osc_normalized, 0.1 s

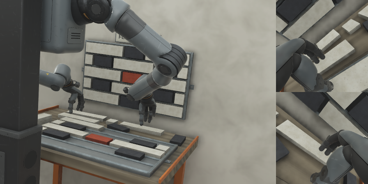R 517 -261 61, -2 0 -100, 100 -2 -2, 59, tips 17 9 124, 27 85 125, 6 84 125, -13 40 67. L 458 94 65, 1 0 -100, -100 3 -1, 58, tips 16 -9 124, 27 -83 125, 6 -84 125, -13 -40 66. Base. Camera -889 -742 489, 92 35 -19, 37 -92 10

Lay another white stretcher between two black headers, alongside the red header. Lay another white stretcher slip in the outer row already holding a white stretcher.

[0.069, 0.060, -0.022, 0.000, 0.000, 0.000, -0.23, 0.000, 0.000, 0.000, 0.000, 0.000, 0.000, 0.000, 0.000, 0.000, 0.000, 0.000, 0.000, 0.095, 0.023, -0.024, 0.000, 0.000, 0.000, -0.21, 0.000, 0.000, 0.000, 0.000, 0.000, 0.000, 0.000, 0.000, 0.000, 0.000, 0.000, 0.000, 0.000, 0.000, 0.000]
